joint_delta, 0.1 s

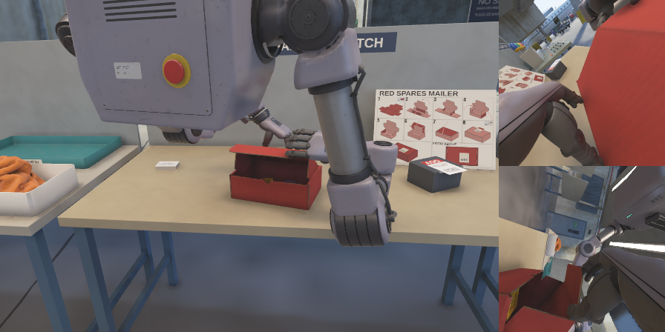R joints -2 14 88 -74 89 24, 400 -99 182, 56 79 -26, -69 61 39, 53, tips 15 14 124, 24 82 126, 5 81 125, -14 82 122, -35 82 109. L joints 37 -5 54 -146 87 97, 572 22 96, 0 -1 -100, -8 100 -1, 96, tips 15 11 124, 26 -103 125, 5 -104 126, -16 -104 122, -39 -100 104. Torso joints 505. Base. Camera -523 -352 520, 85 38 -37, 39 -92 -4

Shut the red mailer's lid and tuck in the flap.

R511527495526500605499t500499500i500499500m500500500r500500500l500499500 L495500502502498500499t502497501i501494497m500500500r500500500l500500500 B500500500
